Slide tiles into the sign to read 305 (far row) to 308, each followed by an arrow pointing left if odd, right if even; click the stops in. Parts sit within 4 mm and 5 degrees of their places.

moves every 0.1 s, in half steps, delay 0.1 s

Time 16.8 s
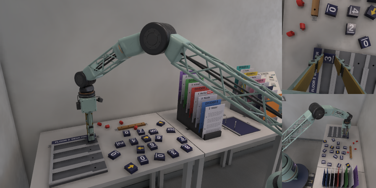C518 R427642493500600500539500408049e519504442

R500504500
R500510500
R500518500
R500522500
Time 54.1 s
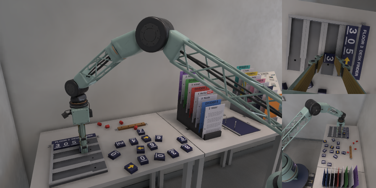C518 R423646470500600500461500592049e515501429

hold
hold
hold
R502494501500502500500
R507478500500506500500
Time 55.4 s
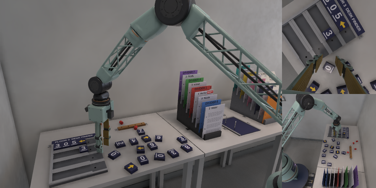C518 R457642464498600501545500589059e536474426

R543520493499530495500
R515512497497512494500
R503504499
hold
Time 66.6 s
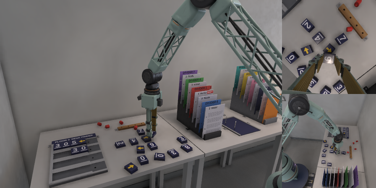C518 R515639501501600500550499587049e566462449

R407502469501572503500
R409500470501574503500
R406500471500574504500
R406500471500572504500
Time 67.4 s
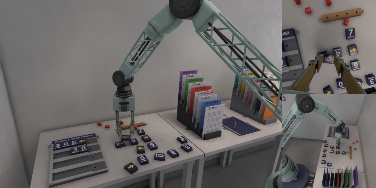C518 R474639488502600500600498493049e543474439

R404500470501576503500
R404502470500576504500
R404502470501576503500
R404504470502574504500
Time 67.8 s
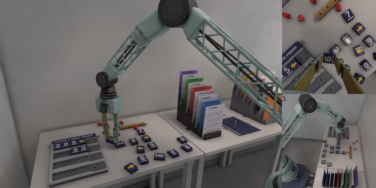C518 R455639481502600500582498443049e532483435

R404506470502574504500
R420514474501562505500
R441526482500546504500
R468530491500526504500
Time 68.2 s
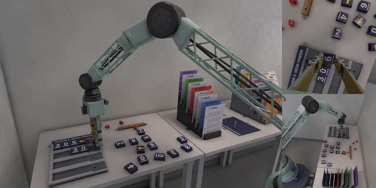C518 R437641475502600500546499411049e523492432

R488526497
R500518500
R502512501
R502510501
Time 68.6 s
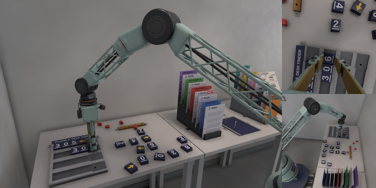C518 R434646474500600500539500408049e521494432

hold
hold
R490504497500502500500
R478504490
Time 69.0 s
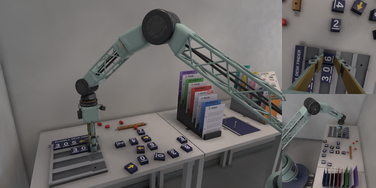C518 R434646474500600500539500408049e521495432

R460504481
R448504479
R452504479
R467504485
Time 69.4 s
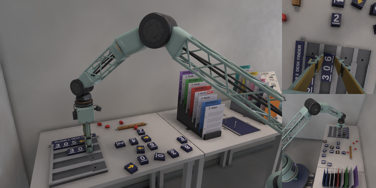C518 R426646471500600500538500408049e516500430

R483504493
hold
hold
hold
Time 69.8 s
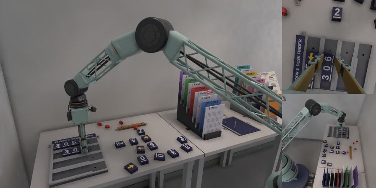C518 R423646470500600500538500408049e515501429

R500504500500500500510
hold
hold
hold
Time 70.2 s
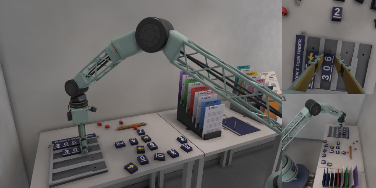C518 R423647470500600500538500408053e515501429

R500496500
R503482502
R521472508
R551470520500498500500
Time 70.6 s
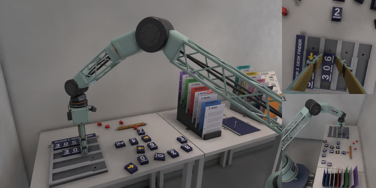C518 R423644470500600500538500408059e517498429

R585482533500496500500
R608490544500496500500
R621498547498496499500
R624500549499496497500
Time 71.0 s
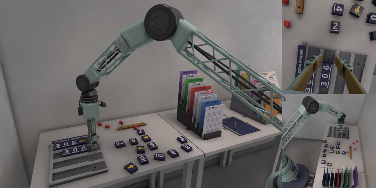C518 R438641476499600501540501408059e525489432

R626500550499494497500
R624498549
R626498550500496496500
R624500549500496496500
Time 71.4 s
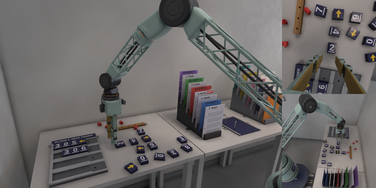C518 R466641487498600500543501410059e542475440

R625500552500494496500
R625500552
R622502548499496495500
R616508547500496496500
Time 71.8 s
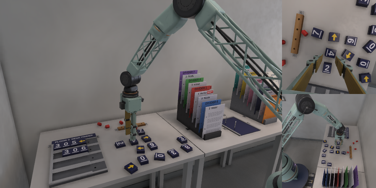C518 R492641497498600500546501411059e556469448

R594514538500496496500
R562518524
R528518512500498496500
hold
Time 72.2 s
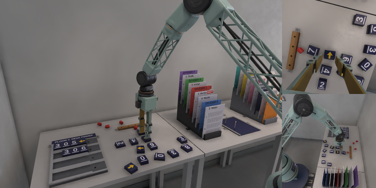C518 R509644504498600500549501413059e562467453

hold
hold
hold
R500510500
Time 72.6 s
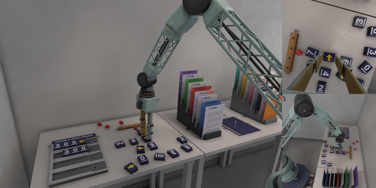C518 R509645504500600500549500413059e562468453

R500518500
R500524500500502500500
R500520500
hold
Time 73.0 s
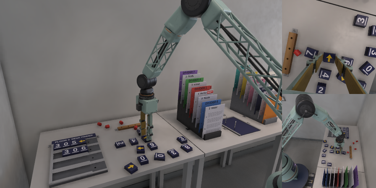C518 R509648504500600500549500413059e560470454

R500504500
hold
hold
R500500500500500500460
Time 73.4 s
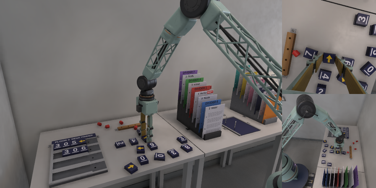C518 R509649504500600500548500412059e560470455

R500500500500500500460
R500500500500500500460
R500500500500500500460
R500498500500500500490
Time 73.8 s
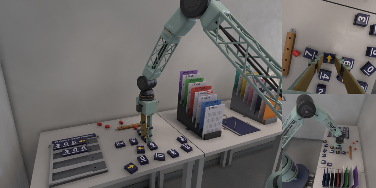C518 R509649504500600500548500412049e560470455

R500488500500500500490
R500474500500500500490
R494458499
R483450493
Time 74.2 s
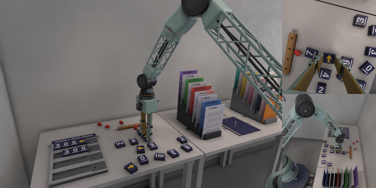C518 R509646504500600500548500412049e561469454

R451462481
R420480470501504498500
R394496459
R385500454500504500500
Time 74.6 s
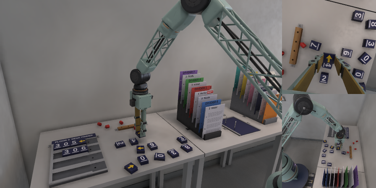C518 R498639500501600500547500412049e559467448

R381502454499504502500
R378502455500506504500
R379502453500506504500
R379502453500504504500
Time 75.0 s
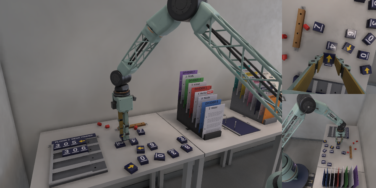C518 R473639490502600500544500410049e545474442

R381502454500504504500
R379502453500504504500
R383506455500504504500
R392512458500504504500
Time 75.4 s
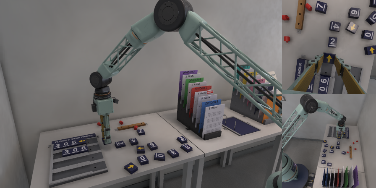C518 R446639479502600500540499409049e529486434

R420520470
R450526483
R478528494499502506500
R494526499
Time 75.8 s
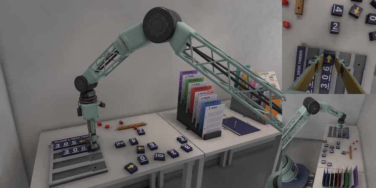C518 R434643475502600500539500408049e522493432

R502516501
R502512501
hold
hold
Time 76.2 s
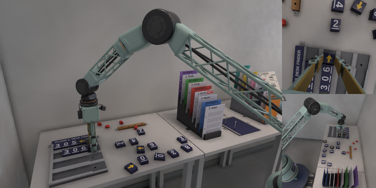C518 R434646475500600500539500408049e521494432

R489504496
R476504490500498500500
R457504482
R448504479
R450504478
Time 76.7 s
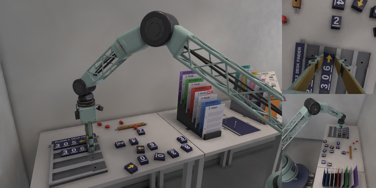C518 R430646473500600500539500408049e519497431

R465504484
R482504492
hold
hold
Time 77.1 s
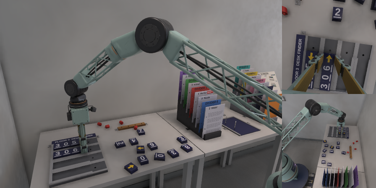C518 R422646470500600500539500408049e515501429

R500504500500500500510
hold
hold
hold
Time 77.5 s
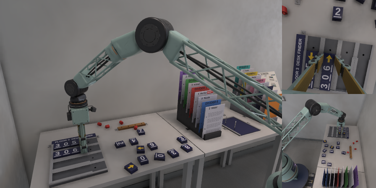C518 R422647470500600500539500408052e515501429

R500500500
R500490500
R508476502
R534470508
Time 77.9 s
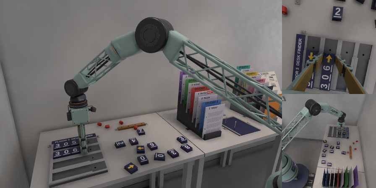C518 R422646469500600500539500408059e515501429

R567476516
R600488523
R619494525
R628498526
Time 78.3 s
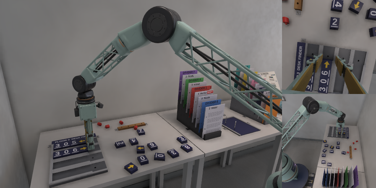C518 R434642472499600500539501408059e523490430

R629498529499498497500
R631498530
R629498529
R629500529
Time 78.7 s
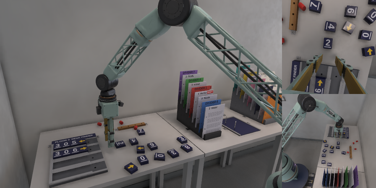C518 R460641478498600500540501408059e537477434

R629500529
R629500529
R631498530
R631500530
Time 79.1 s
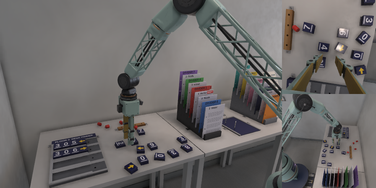C518 R490641485498600500540501408059e555465440

R629500529500498496500
R629500529
R628498530
R628500530
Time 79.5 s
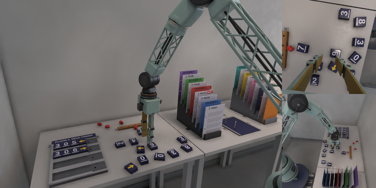C518 R517641490498600500541501409059e569458445

R628500530
R629500529
R629502529499498495500
R623506527
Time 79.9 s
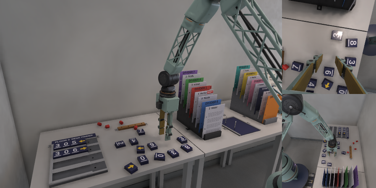C518 R540641496498600500541501409059e580455449

R610514525
R580518518
R546520513
R518514506
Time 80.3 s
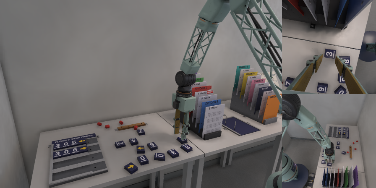C518 R562643500498600499542500409059e592453456

hold
R499500502502500497500
hold
R500500500
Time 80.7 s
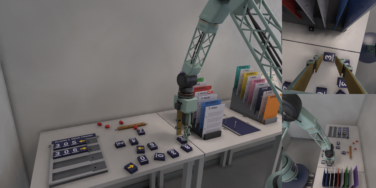C518 R564645501499600500542500409059e592454457

R500502500
R501510498
R501518498
R501522498
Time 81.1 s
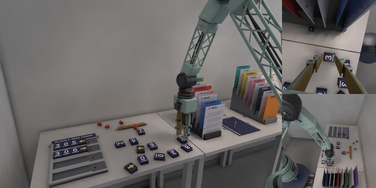C518 R564646501500600500542500409059e591455458

R500520500
R500512500
hold
hold
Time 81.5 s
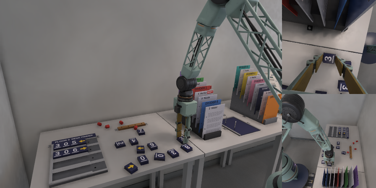C518 R564649501500600500542500409059e590457460

hold
R500500500500500500460
R500500500500500500460
R500500500500500500460
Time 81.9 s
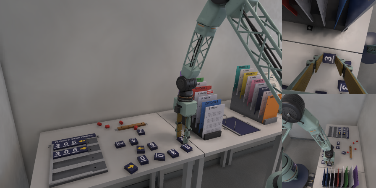C518 R564649501500600500542500409058e590457460

R500500500500500500460
R500498500500500500490
R500486500500500500490
R497470501500500500490
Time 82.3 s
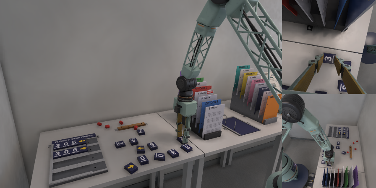C518 R564649501500600500542500409049e590457460

R490454497
R476450490
R441464478
R406484466
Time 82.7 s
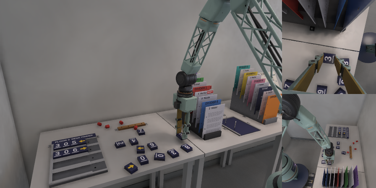C518 R562641500500600501542501409049e592452454

R382500460
R374502455
R372500454498502503500
R372500454
